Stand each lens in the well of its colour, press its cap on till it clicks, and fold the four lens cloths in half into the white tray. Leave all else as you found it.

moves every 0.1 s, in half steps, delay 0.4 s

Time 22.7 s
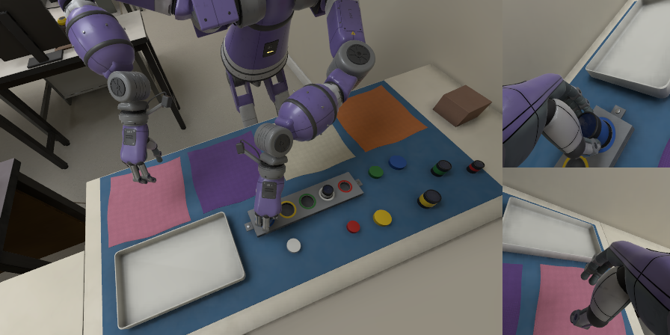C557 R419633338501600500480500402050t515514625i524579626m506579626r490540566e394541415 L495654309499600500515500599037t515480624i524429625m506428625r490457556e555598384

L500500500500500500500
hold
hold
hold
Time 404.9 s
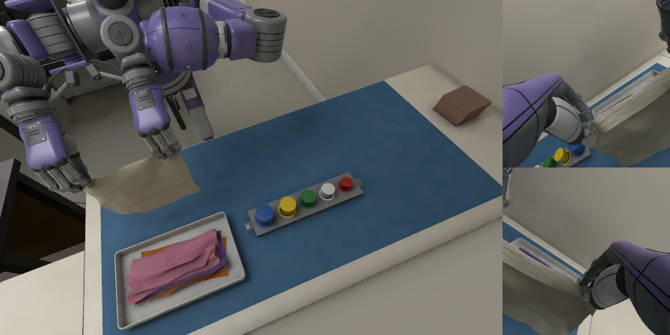C557 R401601313504599486533485407000t516550621i521562625m505563623r487559621e315556350 L442601328505599485467516593000t518457623i521442624m505451625r487450622e501573384

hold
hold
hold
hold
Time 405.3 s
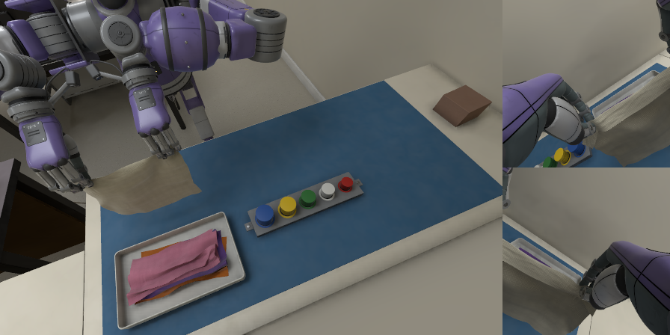C557 R401601313504599486533485407000t516550621i521562625m505563623r487559621e315556350 L442601328505599485467516593000t518457623i521442624m505451625r487450622e501573384

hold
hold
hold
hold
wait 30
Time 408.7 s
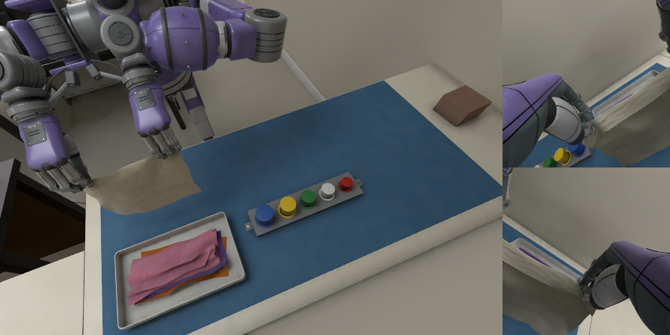C557 R401601313504599486533485407000t516550621i521562625m505563623r487559621e315556350 L442601328505599485467516593000t518457623i521442624m505451625r487450622e501573384

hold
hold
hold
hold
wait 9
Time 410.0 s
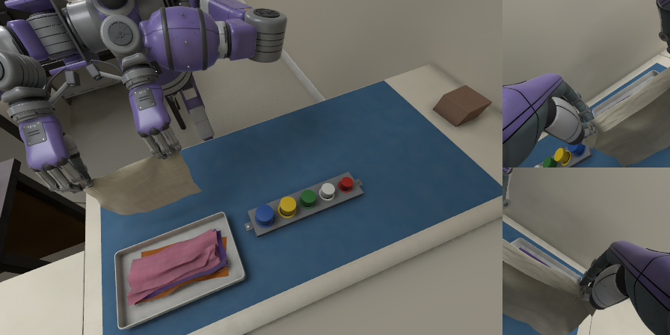C557 R401601313504599486533485407000t516550621i521562625m505563623r487559621e315556350 L442601328505599485467516593000t518457623i521442624m505451625r487450622e501573384

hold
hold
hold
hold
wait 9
